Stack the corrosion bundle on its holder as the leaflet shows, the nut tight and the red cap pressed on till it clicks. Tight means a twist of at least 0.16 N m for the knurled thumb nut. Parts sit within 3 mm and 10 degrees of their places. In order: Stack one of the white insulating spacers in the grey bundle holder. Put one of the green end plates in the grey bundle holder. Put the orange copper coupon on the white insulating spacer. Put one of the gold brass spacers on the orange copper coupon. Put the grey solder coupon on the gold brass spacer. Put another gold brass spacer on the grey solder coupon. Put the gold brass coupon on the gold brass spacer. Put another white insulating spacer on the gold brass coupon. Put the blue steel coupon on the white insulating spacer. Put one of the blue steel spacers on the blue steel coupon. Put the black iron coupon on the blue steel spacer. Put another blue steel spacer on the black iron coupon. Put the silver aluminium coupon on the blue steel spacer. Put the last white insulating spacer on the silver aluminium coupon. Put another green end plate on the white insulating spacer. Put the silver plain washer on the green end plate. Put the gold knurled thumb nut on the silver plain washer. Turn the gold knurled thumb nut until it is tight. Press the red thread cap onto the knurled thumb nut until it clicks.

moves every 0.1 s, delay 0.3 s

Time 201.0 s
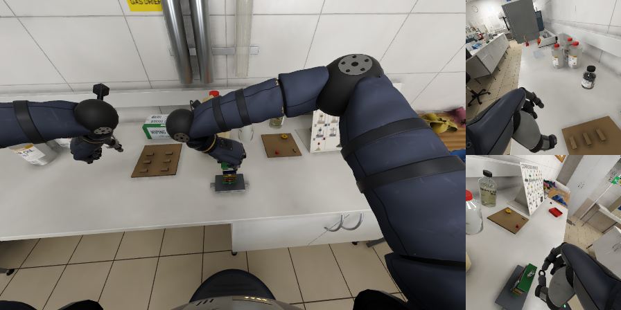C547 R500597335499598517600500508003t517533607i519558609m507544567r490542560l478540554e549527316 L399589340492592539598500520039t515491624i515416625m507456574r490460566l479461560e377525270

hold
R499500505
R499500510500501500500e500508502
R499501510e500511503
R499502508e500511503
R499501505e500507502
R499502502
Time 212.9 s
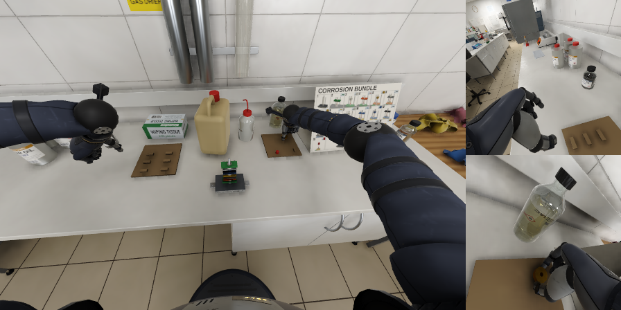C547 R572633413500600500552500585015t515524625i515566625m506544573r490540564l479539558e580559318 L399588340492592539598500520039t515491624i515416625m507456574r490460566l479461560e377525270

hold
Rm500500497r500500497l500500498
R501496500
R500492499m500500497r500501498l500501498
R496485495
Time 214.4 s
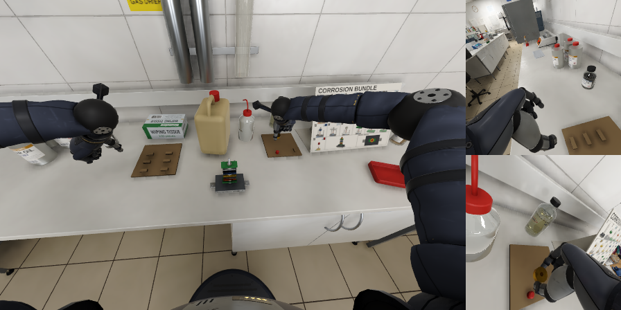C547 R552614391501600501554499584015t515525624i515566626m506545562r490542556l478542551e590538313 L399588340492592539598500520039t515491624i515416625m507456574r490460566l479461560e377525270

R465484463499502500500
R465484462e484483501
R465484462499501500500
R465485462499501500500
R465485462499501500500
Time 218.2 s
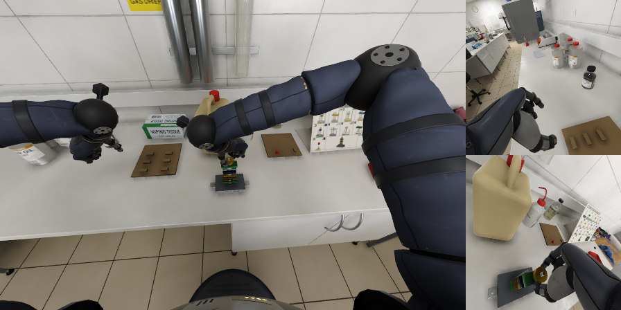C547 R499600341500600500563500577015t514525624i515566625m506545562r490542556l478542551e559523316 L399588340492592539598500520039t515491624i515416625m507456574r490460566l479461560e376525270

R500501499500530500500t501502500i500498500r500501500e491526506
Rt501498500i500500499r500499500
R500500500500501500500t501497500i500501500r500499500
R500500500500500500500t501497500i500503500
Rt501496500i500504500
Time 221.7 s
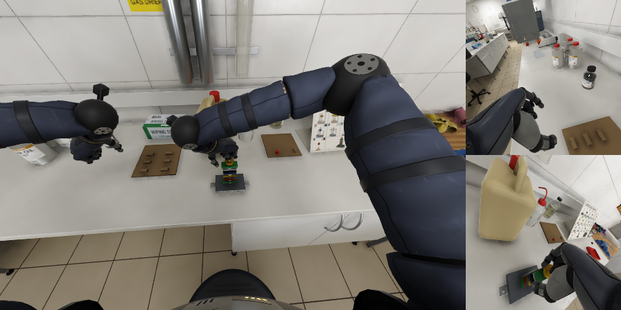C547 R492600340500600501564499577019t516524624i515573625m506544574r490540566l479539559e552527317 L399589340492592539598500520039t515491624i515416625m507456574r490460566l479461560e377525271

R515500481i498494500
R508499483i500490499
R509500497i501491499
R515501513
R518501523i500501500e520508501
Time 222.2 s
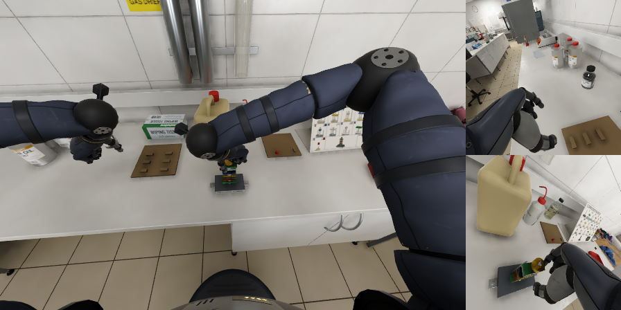C547 R500600334500600501558499582021t515523624i514575626m506544574r490540566l479539559e559524316 L399588340492592539598500520039t515491624i515416625m507456574r490460566l479461560e376525270

R514500524
R501500513i500503500
R488499503
R481499504
R480500511t506500501
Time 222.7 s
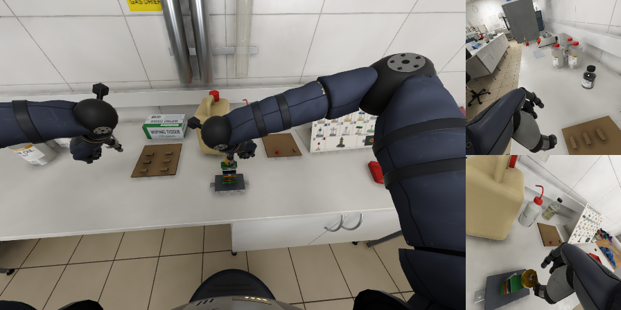C547 R506600342500600500558500581020t514521624i515570625m506544574r490540566l479539559e567526316 L399588340492592538598500520039t515491624i515416625m507456574r490460566l479461560e376525270

R486500517t510502501
R492500518t512508500
R490501505500501500500t509513499
R485501489t504511499
R484499478t499502500
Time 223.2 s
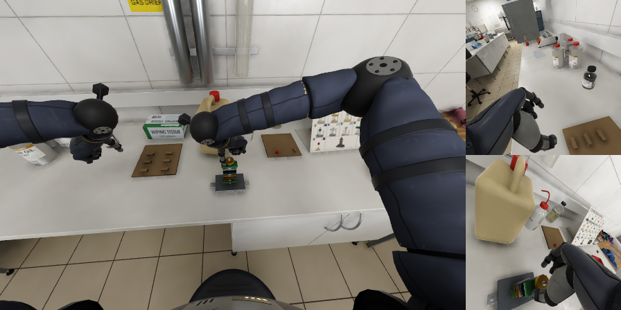C547 R499600347500600500558500581027t516516625i515571625m506544574r490540566l479539559e561528318 L399588340492592539598500520039t515491624i515416625m507456574r490460566l479461560e377525271

R488499476t496498500
R499500485t496497500
R511500496
R519501494i499496500
R522501487t499500500i498497500
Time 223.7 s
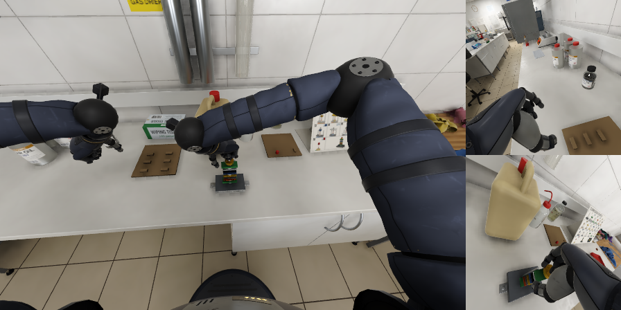C547 R493600339500600501558499581020t517523624i515574625m506544574r490540566l479539559e555528317 L399588340492592539598500520039t515491624i515416625m507456574r490460566l479461560e377525271

R515500481i498493499
R508500483i499490499
R509500497i501491499
R515500513i501495500
R518500522i500501500
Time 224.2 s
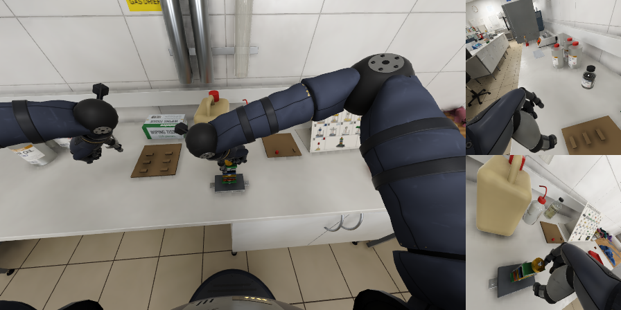C547 R500600334500600501558500581021t515522624i514573625m506544574r490540566l479539559e560526317 L399588340492592539598500520039t515491624i515416625m507456574r490460566l479461560e376525271

R514500523i500503500
R501500514
R488500503
R481500504
R480500511t506500500
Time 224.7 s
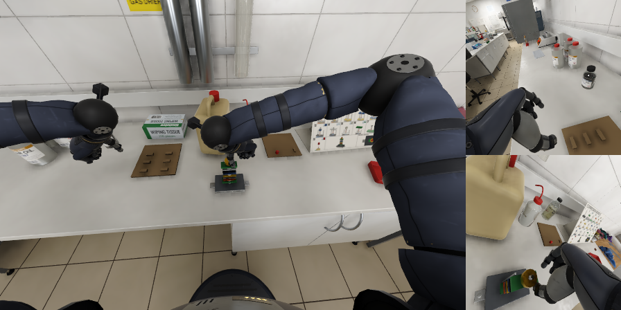C547 R506601342500600500559500581021t513522624i515571625m506544574r490540566l479539559e566527317 L399588340492592538598500520039t515491624i515416625m507456574r490460566l479461560e376525270

R486500517t510502501
R492500518t512508500
R490501505t508513500
R485501489t504511499
R484499478t499502500e482492497
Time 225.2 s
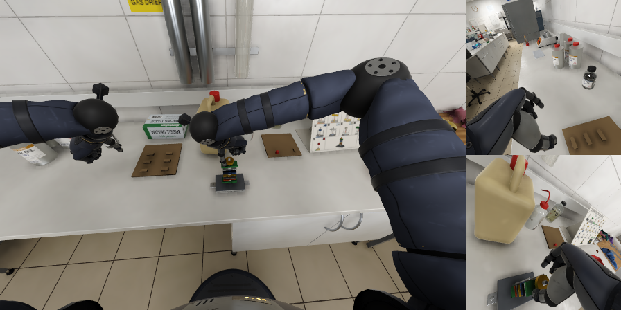C547 R499600346500600500558500581029t514513625i515571625m506544574r490540566l479539559e561528318 L399588340492592539598500520039t515491624i515416625m507456574r490460566l479461560e377525271

R488499476t496498500e486490496
R499500485
R510500497
R512501500t499499500i499496500
hold
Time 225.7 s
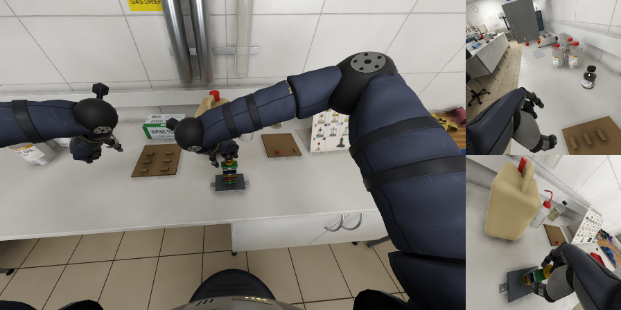C547 R493600339500600501558499581020t517524624i515574625m506544574r490540566l479539559e554526317 L399588340492592539598500520039t515491624i515416625m507456574r490460566l479461560e377524271

Ri498496500
R501500497
Ri499493499 L500500499
R506500494i499492499
R514500488i500491498
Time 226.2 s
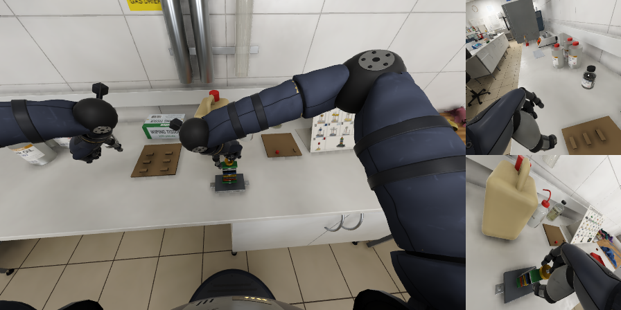C547 R495600339500600501558500581022t515522624i515576626m506544574r490540566l479539559e556525316 L399588340492592538598500520039t515491624i515416625m507456574r490460566l479461560e377524270

R515500482i500490498
R509500480i500487498
R508500491i501488498
R513500508
R517500521i500501500
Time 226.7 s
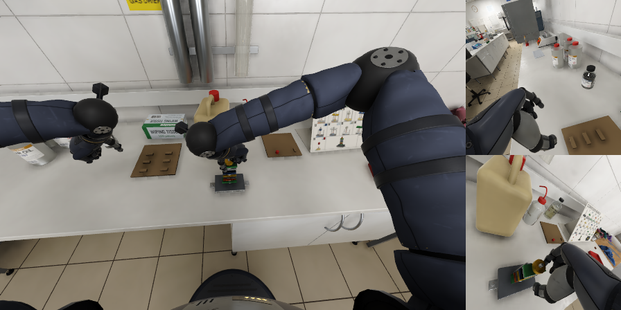C547 R500600335500600500558500581021t515522624i514574625m506544574r490540566l479539559e559524316 L399588340492592538598500520039t515491624i515416625m507456574r490460566l479461560e376524270

R516500525i500506501
R505500517
R492500505i500504501
R482500503
R479500509t504500500
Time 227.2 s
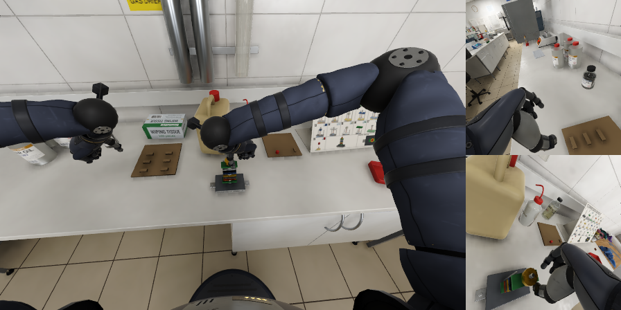C547 R506600342500600500559500581020t514522624i515570625m506544574r490540566l479539559e566525316 L399588340492592538598500520039t515491624i515416625m507456574r490460566l479461560e376524270

R483500515t509501501
R491500519t513506500
R492500510t511512500
R487501493t505513499
R483500480t499504500
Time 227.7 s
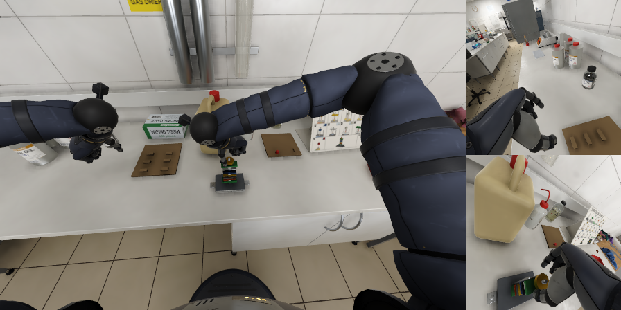C547 R499600346500600500558500581029t512513625i515571625m506544574r490540566l479539559e561526317 L399588340492592539598500520039t515491624i515416625m507456574r490460566l479461560e377525271

R485499475t496499500
R495499482t496497500
R508500494
R518501497
R523501490
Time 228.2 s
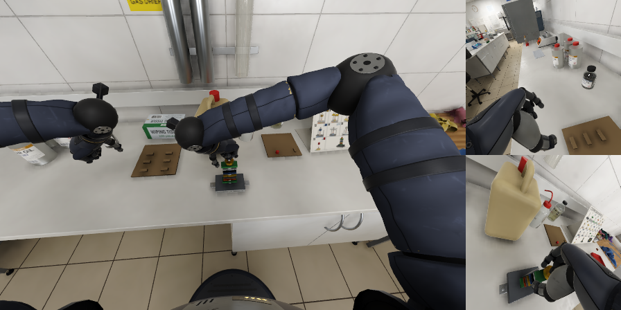C547 R493600339500600501558500581020t516523624i516573626m506544574r490540566l479539559e554526317 L399588340492592539598500520039t515491624i515416625m507456574r490460566l479461560e377524270

R519500482
R510500480i498492499
R508500492i499491499
R513500509i500493499
R517501521i500499500
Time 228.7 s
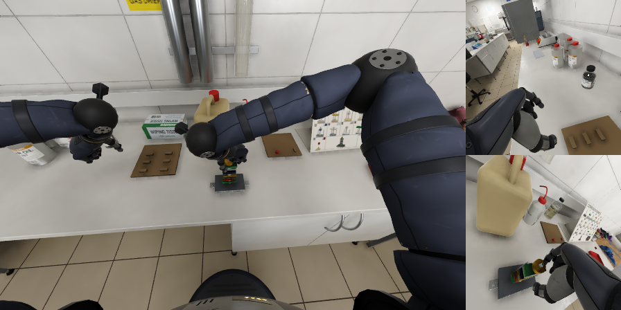C547 R499601335500600500558500581022t515522624i515576626m506544574r490540566l479539559e559525316 L399588340492592538598500520039t515491624i515416625m507456574r490460566l479461560e376525270

R516501524i501501500
R506500516i500502500
R492499505
R482499504
R479500509
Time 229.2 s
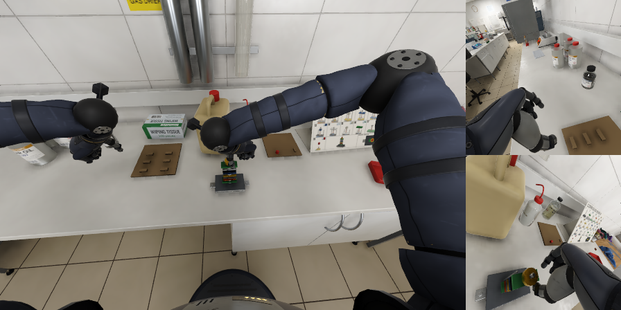C547 R506601341500600500559500581020t515522624i515570625m506544574r490540566l479539559e566525316 L399588340492592538598500520039t515491624i515416625m507456574r490460566l479461560e376524270

R484500515t508502500
R491500519t511507500
R492500510t509512499
R487500494t505513499
R484500480t500504500
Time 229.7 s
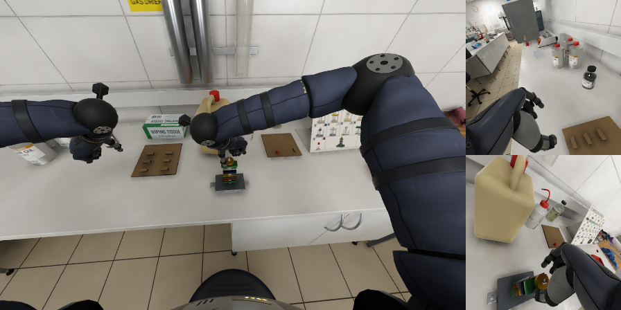C547 R499601346500600500558500581029t513513625i515571625m506544574r490540566l479539559e561526317 L399588340492592539598500520039t515491624i515416625m507456574r490460566l479461560e377525271

R485500474t497499500
R495500482t496497500
R508500495
R518500496
R523500489i499499500
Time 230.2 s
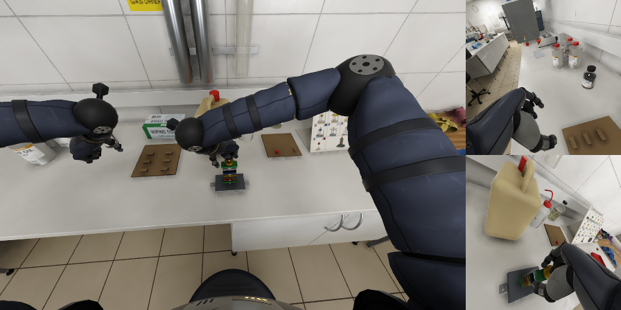C547 R492601339500600500558500581019t517524624i515572625m506544574r490540566l479539559e554527317 L399588340492592539598500520039t515491624i515416625m507456574r490460566l479461560e377525270

R519500482
R510500480i499491499
R508500492i500490499
R513500509
R514501513i500499500
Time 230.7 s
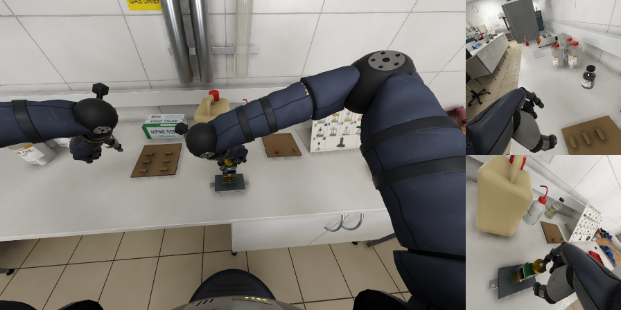C547 R499601335500600500558500581022t515523624i515576626m506544574r490540566l479539559e559525317 L399588340492592538598500520039t515491624i515416625m507456574r490460566l479461560e376525270

Ri500502500
hold
R499499499
R499499500
R504500508
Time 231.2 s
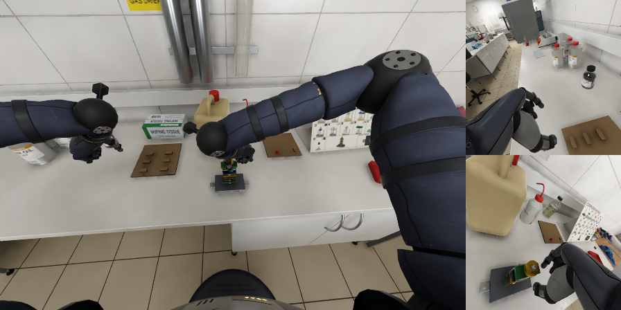C547 R504601337500600500558500581019t515523624i515570625m506544574r490540566l479539559e564525316 L399588340492592538598500520039t515491624i515416625m507456574r490460566l479461560e376524270

R509500519
R504500516
R492500506
R483500504
R480500509t505501501
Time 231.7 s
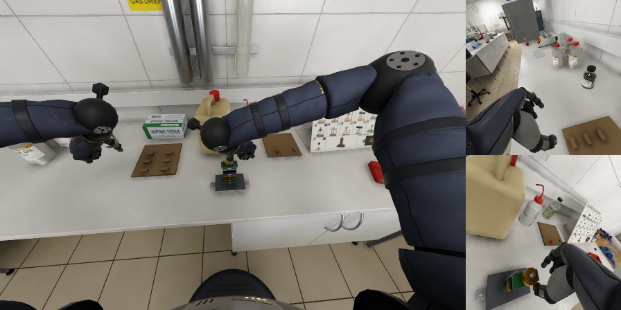C547 R506601341500600500559500581020t514522624i515571625m506544574r490540566l479539559e567525316 L399588340492592538598500520039t515491624i515416625m507456574r490460566l479461560e376524270

R483500515t509501501
R491500519t513506501
R492500510t510511500
R487500494t505512499
R483500480t499504499
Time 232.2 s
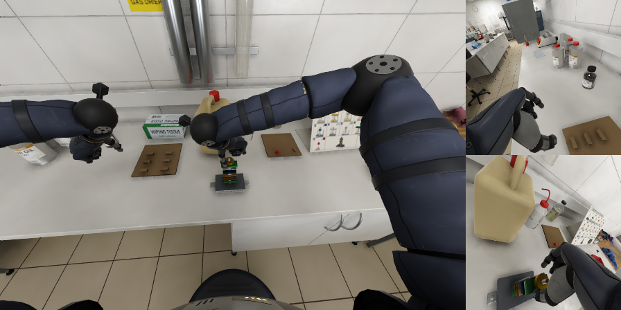C547 R499601346500600500558500581029t513513625i515571625m506544574r490540566l479539559e561527318 L399588340492592539598500520039t515491624i515416625m507456574r490460566l479461560e377525271

R485500474t497499500
R495500482t496498500
R509500495t497498500
R518500496i499499500
R523500489e516493498
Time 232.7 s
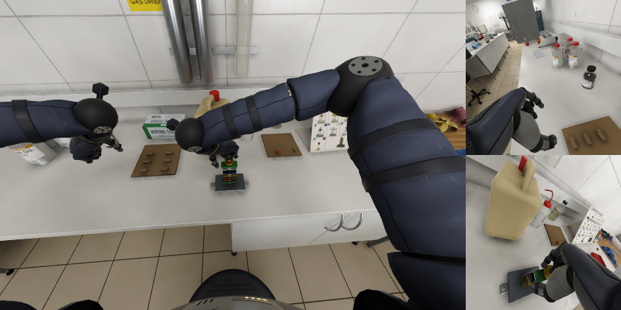C547 R492601339500600500558500581019t517524625i515572625m506544574r490540566l479539559e554527317 L399588340492592539598500520039t515491624i515416625m507456574r490460566l479461560e377524270

R519501482i498496500
R509500480i499491500
R508499492i500491499
R514500509i500493499
R518501521i500499500
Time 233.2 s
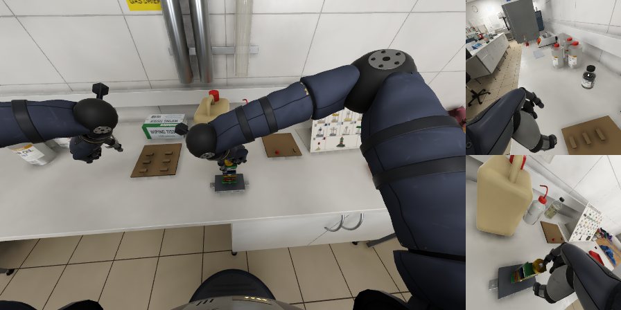C547 R499601335500600500558500581022t515522624i514576626m506544574r490540566l479539559e559525316 L399588340492592538598500520039t515491624i515416625m507456574r490460566l479461560e376525270

R516501525i500502500
R505500517
R491499505
R482499503
R480499509t504500500
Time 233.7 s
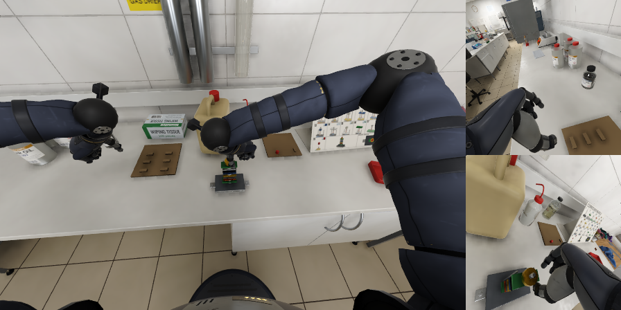C547 R506601341500600500559500581020t515522624i515570625m506544574r490540566l479539559e566525316 L399588340492592538598500520039t515491624i515416625m507456574r490460566l479461560e376525270

R484499515t508502500
R491500519t512507500
R492500510t510512500
R487500494t505513499
R483500480t500505499
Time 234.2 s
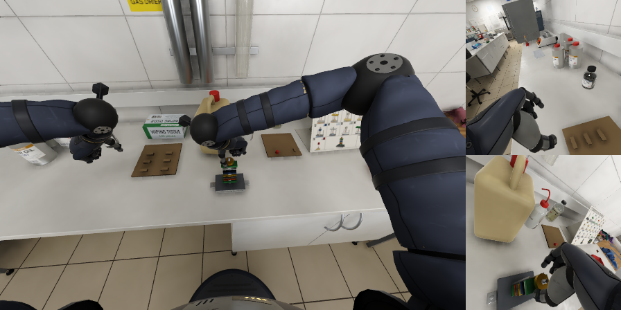C547 R499601346500600500558500581029t512513625i515571625m506544574r490540566l479539559e561526317 L399588340492592539598500520039t515491624i515416625m507456574r490460566l479461560e377525271

R485500475t497499500
R495500482t496497500
R508500494
R518500496
R523500490
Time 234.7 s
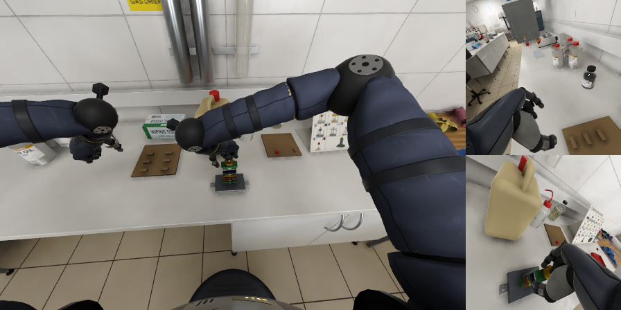C547 R492601339500600500558500581018t517524624i515572625m506544574r490540566l479539559e554527317 L399588340492592539598500520039t515491624i515416625m507456574r490460566l479461560e377524270

R519500482
R510500480i499492499
R508500491i500491499
R513500509i500494499
R517500521i500499500
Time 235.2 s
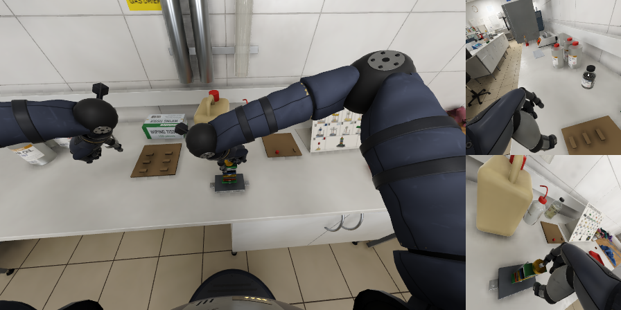C547 R499601335500600500558500581022t515523624i514576626m506544574r490540566l479539559e559525316 L399588340492592538598500520039t515491624i515416625m507456574r490460566l479461560e376525270

R517500525i500501500
R506500517i500502501
R492500505
R487499499
Rt504499501
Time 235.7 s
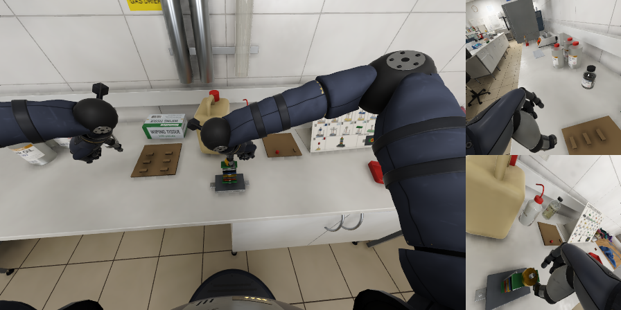C547 R506601341500600500559500581019t515522624i515570625m506544574r490540566l479539559e566525316 L399588340492592538598500520039t515491624i515416625m507456574r490460566l479461560e376525270

Rt507498501
Rt509498502
Rt510498501
R491500504t510498501
R484500510t511498501
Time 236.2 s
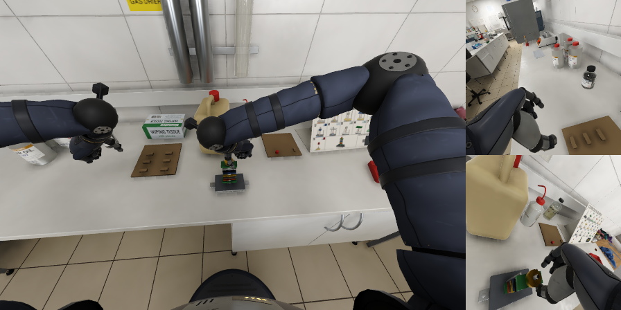C547 R504601342500600500558500581019t509523624i515572626m506544574r490540566l479539559e564526317 L399588340492592539598500520039t515491624i515416625m507456574r490460566l479461560e376525270

R483500516t514498501
R486499519t519500501
R486499511t522509500
R484501495t510513498
R484501481t497504499
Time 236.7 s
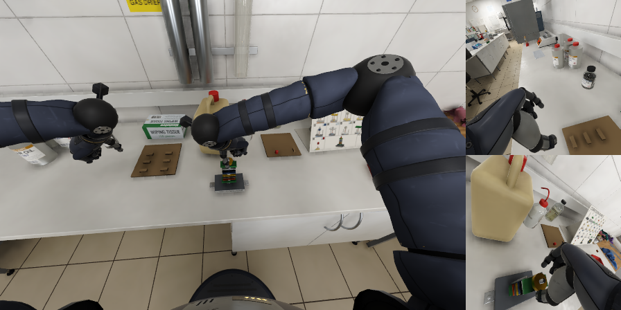C547 R499601347500600500558500582031t516512625i515572626m506544574r490540566l479539559e560527318 L399588340492592539598500520039t515491624i515416625m507456574r490460566l479461560e376525271

R487499475t491501500
R496499481
R508500494t495499500
R517501496
R522500490i499498499
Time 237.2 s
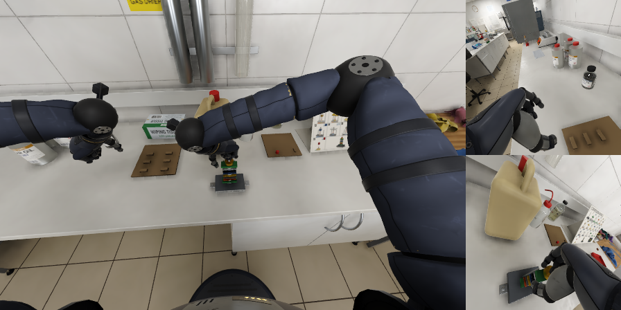C547 R492601339500600500558500581020t518523624i515573626m506544574r490540566l479539559e554527317 L399588340492592539598500520039t515491624i515416625m507456574r490460566l479461560e376525270

R522500482i497500499
R521501477
R527501484i492496498 L507495496
R536501497i489491498 L509494496
R537501509i488484497
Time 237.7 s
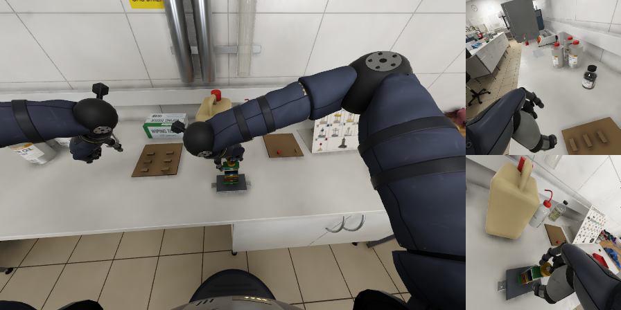C547 R497601336498600502556500583022t515522624i523576626m506544574r490540566l479539559e561526315 L400589340493592538598499520039t515491624i515416625m507456574r490460566l479461560e379524269

R522500521i498491499 L506496498
R501501519i500499500 L496502500
R484501508i500502501 L491505500
R479500504 L494502499
R481498508
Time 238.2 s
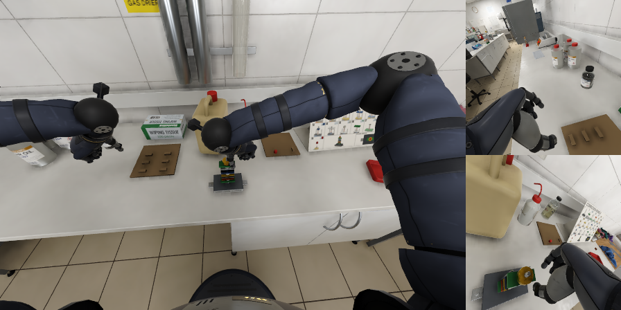C547 R506601342499600500558500581019t515522624i515568624m506544574r490540566l479539559e565526317 L399587340491592539598501520039t515491624i515416625m507456574r490460566l479461560e375524271

R485498514t511498502
R487499519
R485500512t518507501
R483500498t520513500i500502500
R496501486t508507499 L502500502
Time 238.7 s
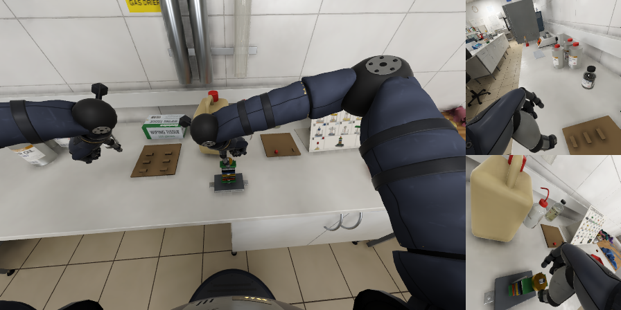C547 R499601345500600499558500582029t500513623i515571625m506544574r490540566l479539559e559527318 L399587340492592539598500520039t515491624i515416625m507456574r490460566l479461560e375525271

R513499482t498500500
R516498486t494498500
R508500494
hold
Rt499501500i500499500
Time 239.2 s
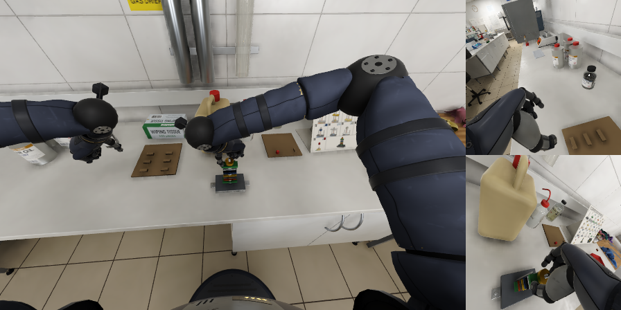C547 R499601341500600500559500581021t519522624i515573625m506544574r490540566l479539559e559527317 L399588340492592539598500520039t515491624i515416625m507456574r490460566l479461560e376525270

Rt499505500i500495500
hold
Rt500504500i500495500
Rt500499500i500495500
Rt500501500i500499500
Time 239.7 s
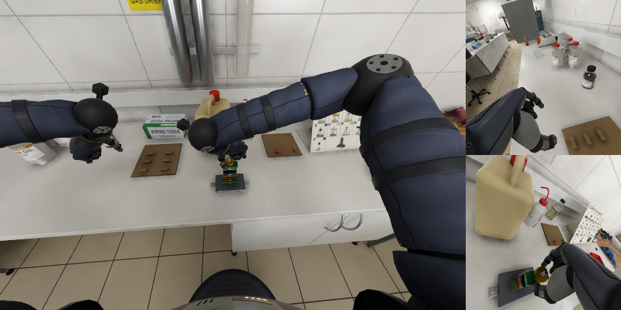C547 R499601340500600500559500581019t515523624i515570625m506544574r490540566l479539559e561527317 L399588340492592538598500520039t515491624i515416625m507456574r490460566l479461560e377525270

Rt501508498i501493498m500500499r500500499l500500499
Rt501512497i502490497m500500497r500500497l500500497
hold
R500500500500504500500t501511498i502490498m500500497r500500497l501500497
R500499500500510500500t501511498m500500497r500500497
R500499501500514500500i501489498m500500497l501501498
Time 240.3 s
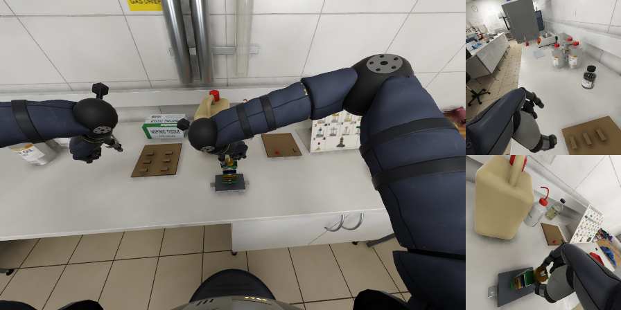C547 R499601340500600500559500581015t515525624i515567625m506544573r490540565l479539558e560527317 L399588340492592538598500520039t515491624i515416625m507456574r490460566l479461560e376525270

R499500500500515500500t502512497m500500497r500500497l500500498
R500500500500515500500t503513497i500489497m500500497l500500498
R500500500500515500500t504511498i500491497m500500497r500501497l500500498
R500500500500515500500t505513497i501488496m500500497r500501497l500501498e490501500
R500500500500515500500t507516496i502486496m500500497
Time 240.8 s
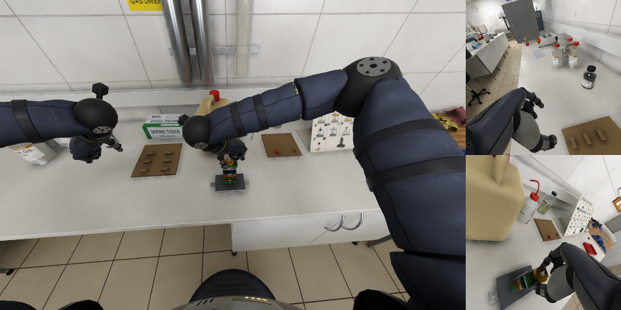C547 R499601340500600500572500569015t513525624i516567626m507544568r490540561l479540554e557528317 L399588340492592538598500520039t515491624i515416625m507456574r490460566l479461560e377525270

R500499499500515500500t507518495i502484495m500501498r500501498l500501499
R500499499500515500500t507520494i502482494l500501499e491500499
R500500500500511500500t508522493i503480493r500501499
Ri503480493r499502499
hold
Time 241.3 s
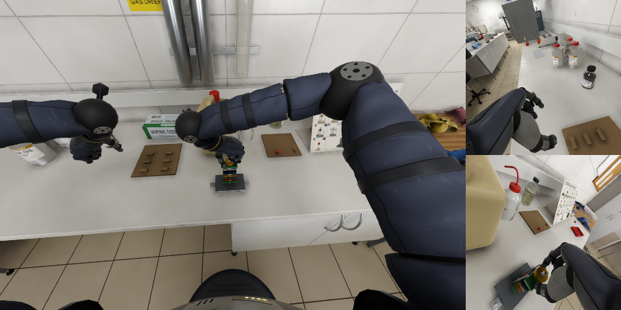C547 R499601340500600500589500546014t512526624i516566625m507544563r490541557l478541551e552530318 L399588340492592538598500520039t515491624i515416625m507456574r490460566l479461560e377525270

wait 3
Rt506515496i501487496
Rt501503499i500497499
Rt500499500i500501500
Rt500498500i500502500
Rt501497500i500503500
Rt501497500i500503500
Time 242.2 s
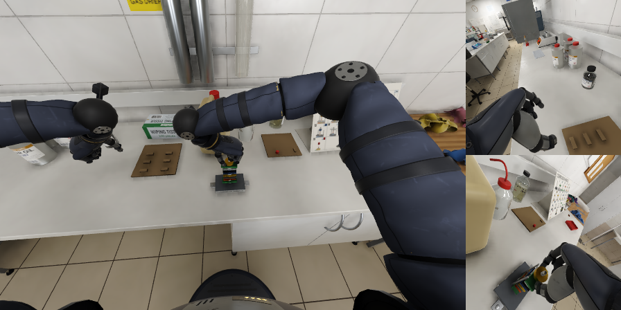C547 R499601340500600500592500538016t512525624i516567625m507545563r489543556l478542551e550529317 L399588340492592539598500520039t515491624i515416625m507456574r490460566l479461560e376525270

hold
Rt501498500i500502500m500499504r500499502l500499501
R501500500500495500500i499502500m500500506r500498506l501498505
R501500500500481500500t502499500m500500506r500499504l500499504
R500499500500469500500m500500506r501497504l500499503
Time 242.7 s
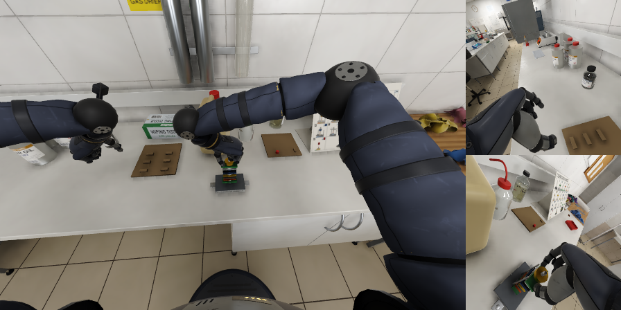C547 R499601340500600500593500538021t513521624i516571625m507545563r489543556l478542551e550529317 L399588340492592538598500520039t515491624i515416625m507456574r490460566l479461560e377525270

R500499499500464500500m500499505r501498504l501498503
R501500499500468500500e520489497
R501500500500482500500m500500502r500500502l501499502
R500499500t500500501r500500502l500500501
R499500500500499500500l500501501
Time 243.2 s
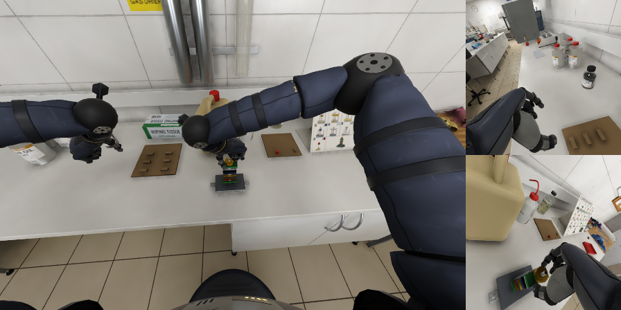C547 R499601340500600500566500575022t515520624i515573625m507544573r491539563l479538557e556526317 L399588340492592538598500520039t515491624i515416625m507456574r490460566l479461560e376525270

Rr500501501
Rl500501501
Rt500506500i499496500
Rl500500501
Rt500506500i500496500
